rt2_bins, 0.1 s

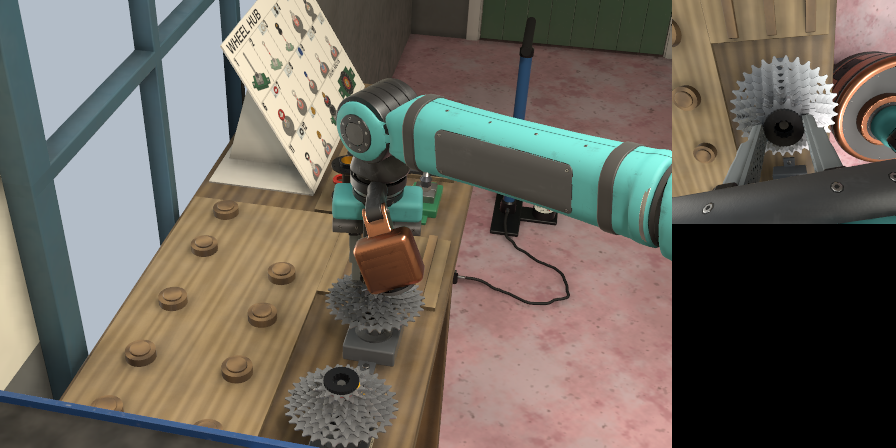R 556 -217 124, 0 0 -100, -96 -27 0, 40. Base. Camera 262 747 896, 28 -77 -57, -94 -34 0

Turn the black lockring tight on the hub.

0 128 128 128 128 128 86 188 128 128 128
